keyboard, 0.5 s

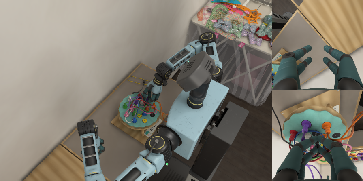R 77 1189 852, -35 90 -25, 59 0 -81, 0, tips 19 -4 131, 19 5 133, -19 9 133, -19 -7 132. L -201 1130 508, 0 100 0, -98 0 -19, 30, tips 18 23 131, 19 -23 131, -19 -23 131, -19 23 131. Base. Camera 1360, 0 79 61, 100 0 0

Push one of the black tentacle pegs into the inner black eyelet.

R> f7 s1
